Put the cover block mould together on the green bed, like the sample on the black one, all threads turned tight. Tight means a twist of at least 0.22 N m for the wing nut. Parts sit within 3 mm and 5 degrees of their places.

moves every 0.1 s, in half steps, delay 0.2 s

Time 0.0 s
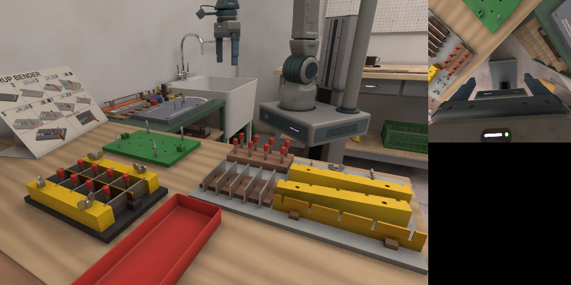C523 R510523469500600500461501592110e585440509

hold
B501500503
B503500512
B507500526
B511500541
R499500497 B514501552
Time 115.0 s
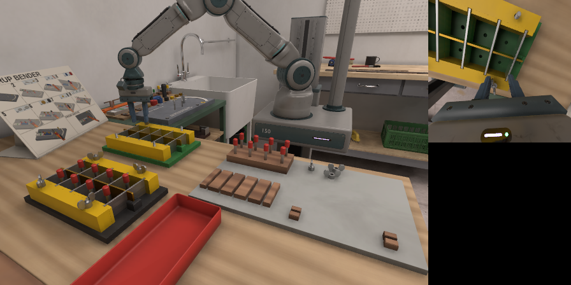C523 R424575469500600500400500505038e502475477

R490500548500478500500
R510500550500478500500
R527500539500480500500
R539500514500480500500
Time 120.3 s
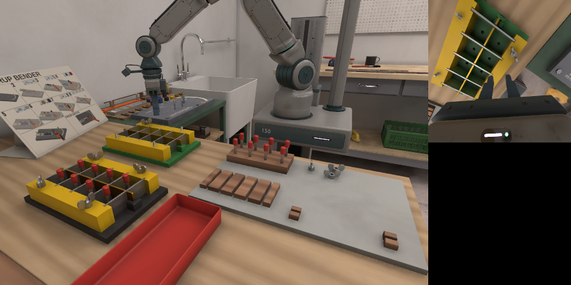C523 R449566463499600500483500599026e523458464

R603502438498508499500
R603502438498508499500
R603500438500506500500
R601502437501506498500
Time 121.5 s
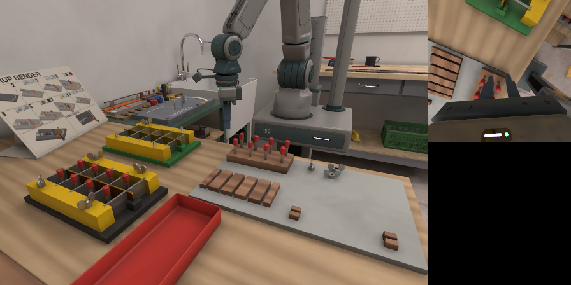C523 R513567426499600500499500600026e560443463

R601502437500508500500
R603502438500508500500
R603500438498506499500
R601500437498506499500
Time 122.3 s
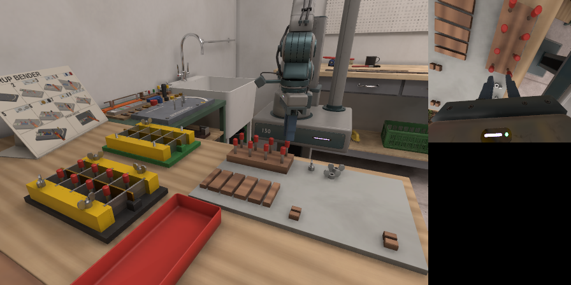C523 R556568401500600501509499600026e572444458

R591524445498504499500
R573546455
R549558470
R523554487
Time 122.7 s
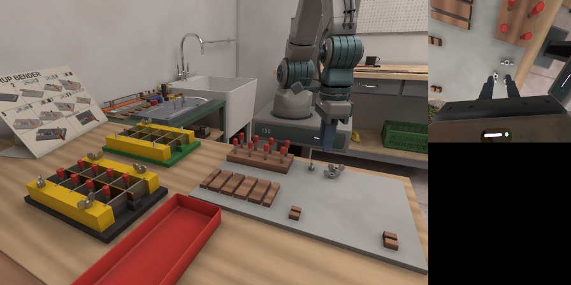C523 R575573390500600501513499599026e578447447

R507538497
R499520502
hold
hold
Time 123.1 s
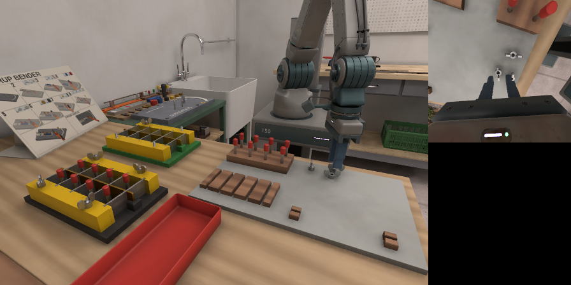C523 R578582388501600501513499599026e579451440

hold
R498500499
hold
hold
hold
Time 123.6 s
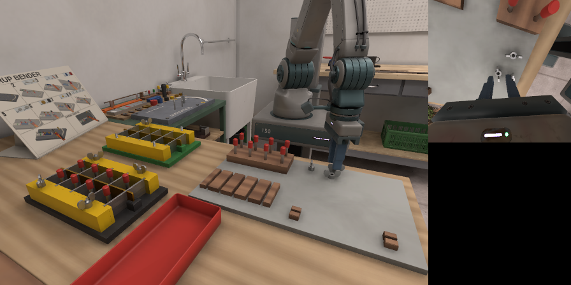C523 R578582388501600500513500599026e579451440

R497514498500502500500
R495528497
R496538495499502502500
R499538497
R500526500
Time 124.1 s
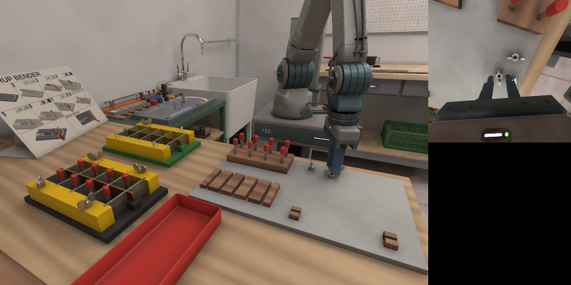C523 R577586388500600500514500599026e579453435

hold
hold
hold
R500500500
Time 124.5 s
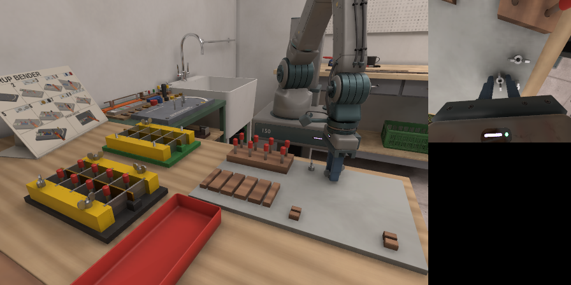C523 R577590388500600500514500599026e579455433

hold
R500500500500500500473
hold
hold
hold
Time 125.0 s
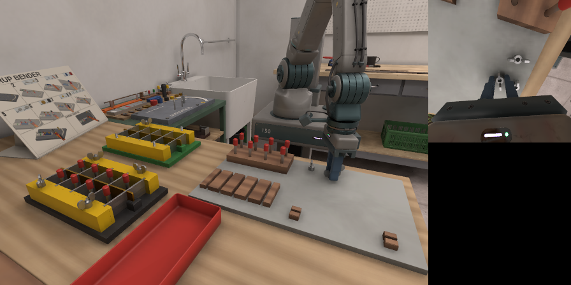C523 R577590388500600500514500599016e579455433

R500498500
R500484500
R499464502
R491434503
R477412509
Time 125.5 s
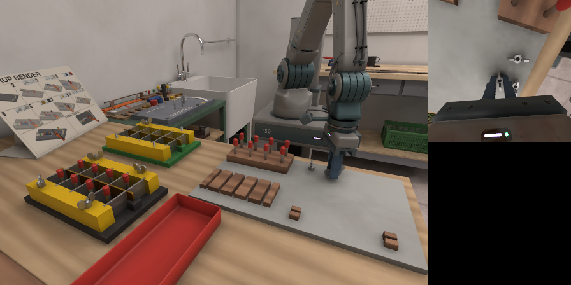C523 R577586388500600500514500599016e579453436

R453412517
R427428527
R407458532
R395480536
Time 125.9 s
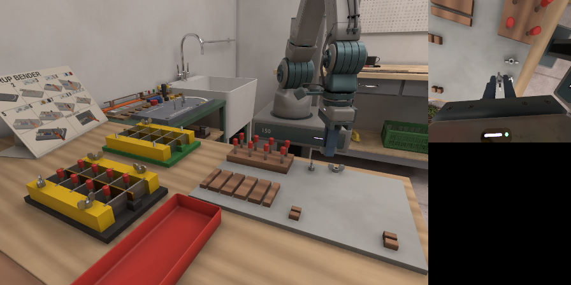C523 R568570391500600499514501599016e576446450

R392494537
R391496538
R391498538
R391498538
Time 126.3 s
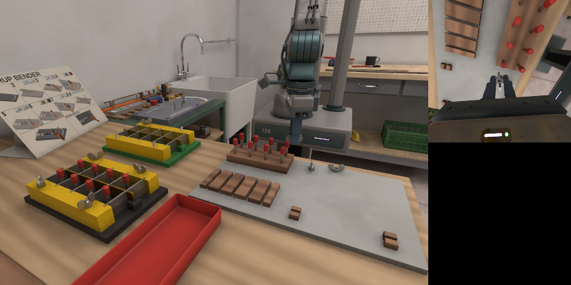C523 R546567398500600500514500599016e569445455

R391498538
R391496538
R392496537
R390498536
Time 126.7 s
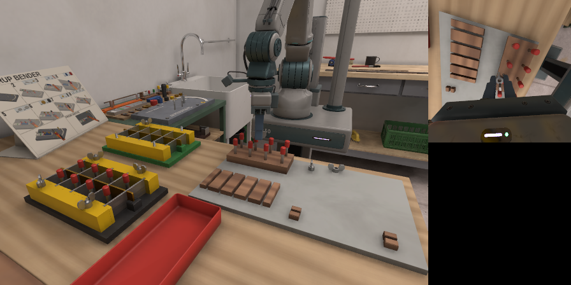C523 R524567405500600500514500599016e562445455

R392498537
R391498538
R391496538
R391498538
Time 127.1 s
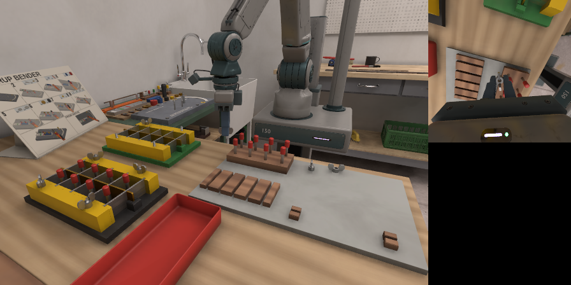C523 R501566413500600499514501599016e553448453

R392498537
R391498538
R391496538
R391496538
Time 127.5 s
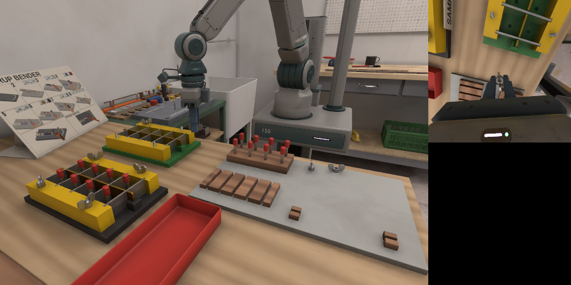C523 R476565421500600499514501599016e541453451

R392498537
R392498537
R392498537
R392496537500500500500
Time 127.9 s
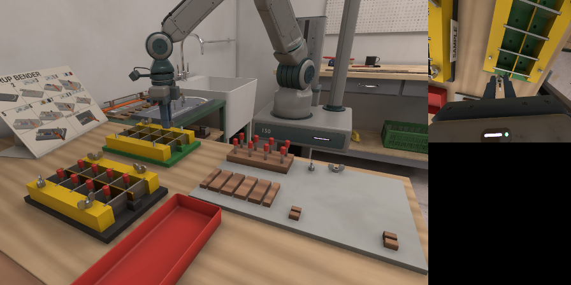C523 R456565427500600499514501599016e528460450

R392498537
R389498537
R391500538
R395504536
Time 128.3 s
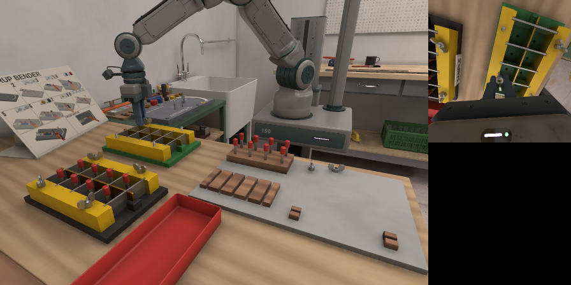C523 R434564435501600499514501599016e513471452

R414518529
R436530520502500501500
R465534510
R486534503
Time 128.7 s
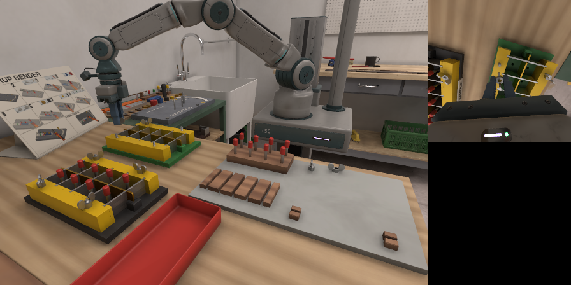C523 R416568441501600499514500599016e499486455

R498524499
R501510498
hold
hold
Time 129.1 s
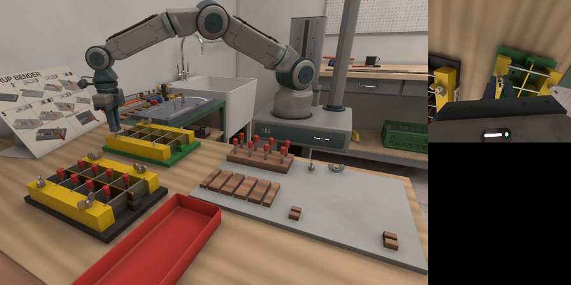C523 R414573441500600500514500599016e497489455

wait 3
R500500500
R498504499497500501500
R498506499
R500508500
R500508500
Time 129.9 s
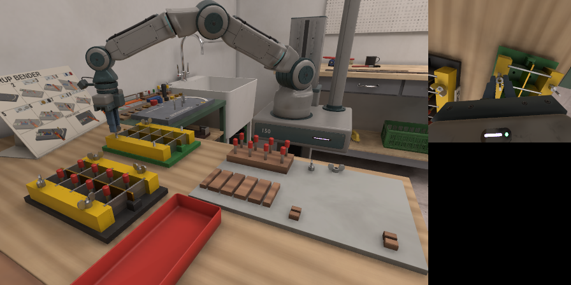C523 R414573441500600499514501599016e497490455

R500510500
R500512500
R500514500
R500514500
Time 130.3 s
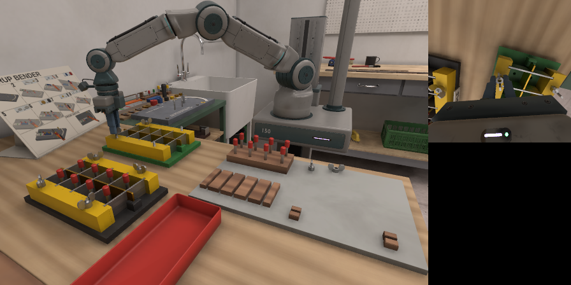C523 R414575441500600499514501599016e497490455

R500510500
hold
hold
R500502500500546500500
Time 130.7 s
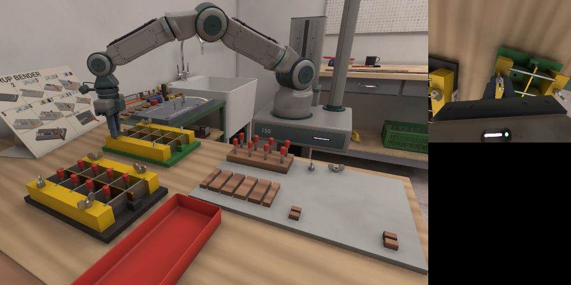C523 R413577441500600499514501599016e496491455

R500502500500594500500
R500502500500618500500
R501502498500612500500
R501502498500574500500
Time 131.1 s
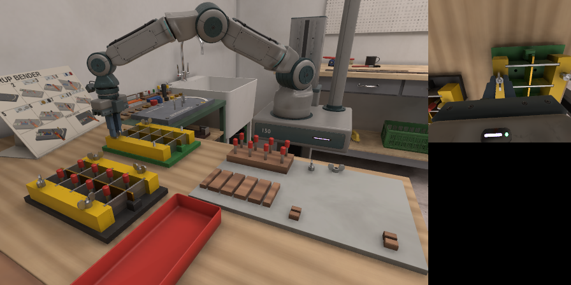C523 R413577441500600499561501580016e497492452

hold
hold
hold
R500502500500500500522
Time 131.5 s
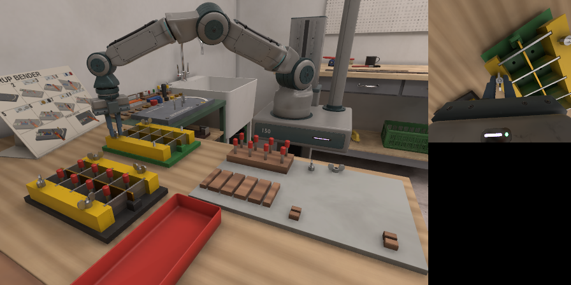C523 R413577441500600499583501556016e497492450

hold
hold
hold
R503494502
R509482504
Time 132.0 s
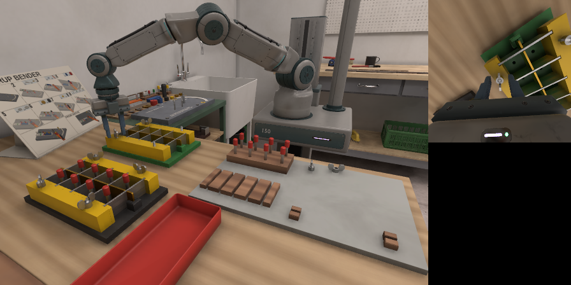C523 R413578441500600499583501556038e497493450

R506478516500496500500
R497486537500488500500
R497500548499482497500
R513502542498480499500
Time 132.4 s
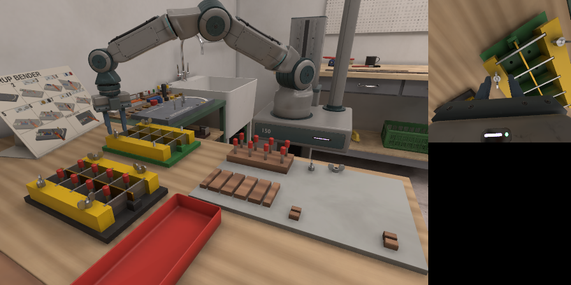C523 R414574445500600499581501559038e498490452

R532500521500478500500
R546498499502478501500
R543498475501478498500
R530498458501478498500
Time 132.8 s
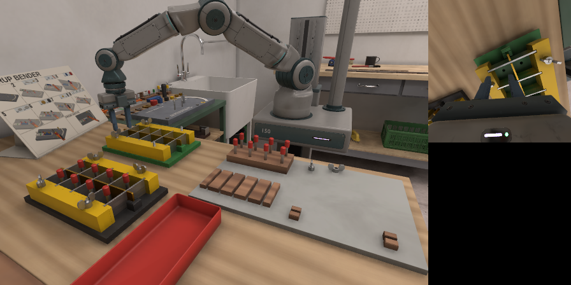C523 R419575450500600499571501570038e501484454

R508500455501478498500
R482500462500478500500
R460502481498478499500
R447502501498478499500
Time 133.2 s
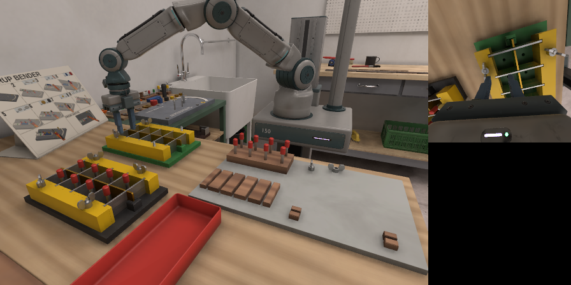C523 R421575443500600500560500580037e502484452

R449502524500480500500
R460500543500480500500
R483500548500480500500
R510500543499480502500
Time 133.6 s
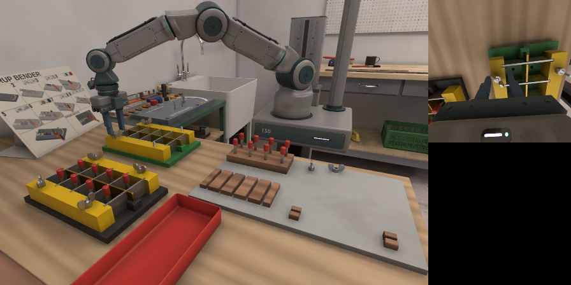C523 R412575445501600499546500589038e495492456

R533500526500480500500
R549498509500478500500
R549498484500478500500
R539498466501478498500
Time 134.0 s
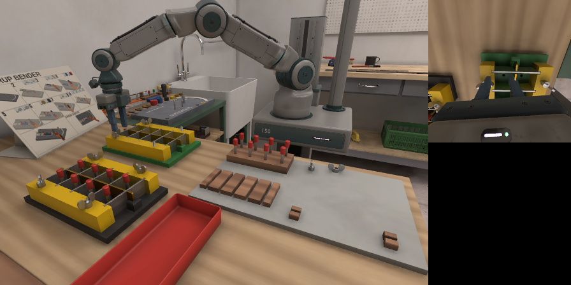C523 R416575451501600499533501594038e498486458

R513498458501478498500
R482502462500478500500
R459502471500478500500
R444502487500478500500
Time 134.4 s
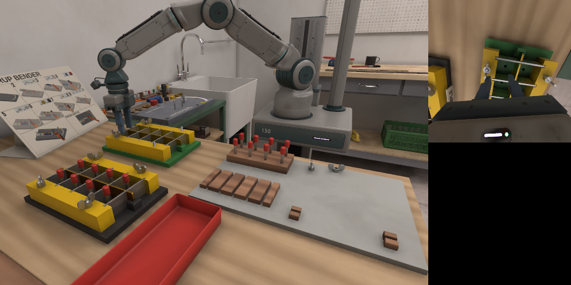C523 R419575445501600499518500598037e500484456

R443502510500480500500
R453502531500480500500
R479500539500480500500
R507500540500480500500
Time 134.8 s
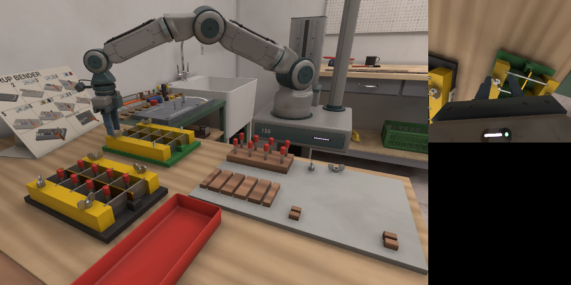C523 R409575445501600500503500600038e493495459

R530498534500480500500
R548498522500478500500
R550498497500478500500
R541498474500478500500
